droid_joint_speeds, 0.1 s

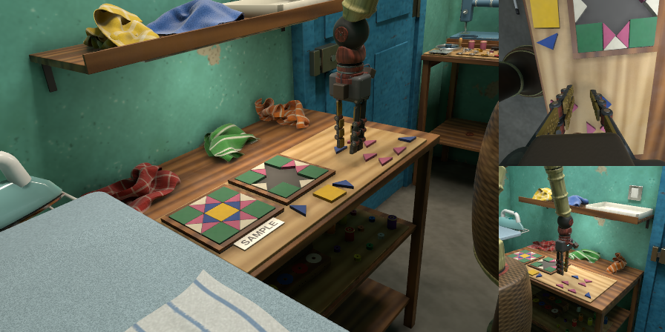R joints -7 22 38 99 2 21 -89, 517 67 826, 0 1 -100, 100 8 0, 35. Torso joints 261. Camera -150 893 1273, 72 -54 -43, -63 -77 -9

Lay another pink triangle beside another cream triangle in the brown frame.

[0.28, -0.07, 0.08, 0.13, 0.00, -0.13, -0.21, 0.73, 0.000]
